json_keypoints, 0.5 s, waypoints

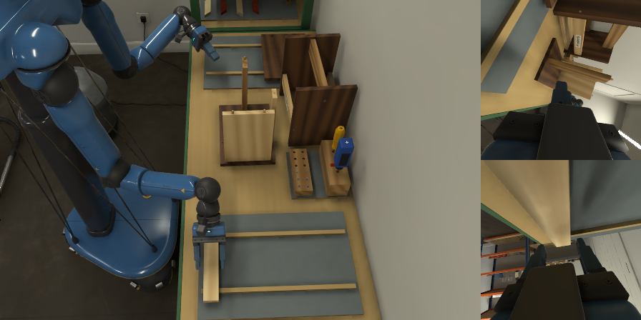R 451 -513 68, 1 -70 -71, 100 1 0, 63. L 458 319 144, 59 -73 -35, 22 -27 94, 0. Base. Camera 526 -1026 1278, 1 59 -80, 100 -2 0
{"right": {"points": [450.3, -428.4, 152.8, 410.2, -513.5, 67.7, 492.7, -512.4, 67.7]}, "left": {"points": [387.6, 407.0, 185.5, 460.5, 316.7, 153.3, 456.2, 322.1, 134.6]}, "base": [0.0, 0.0, 0.000]}

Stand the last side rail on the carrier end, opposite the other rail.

{"right": {"points": [452.2, -427.0, 125.1, 411.5, -512.5, 40.7, 494.0, -512.1, 40.8]}, "left": {"points": [387.5, 406.9, 185.4, 460.4, 316.6, 153.3, 456.1, 322.0, 134.5]}, "base": [-0.1, 0.1, 0.000]}
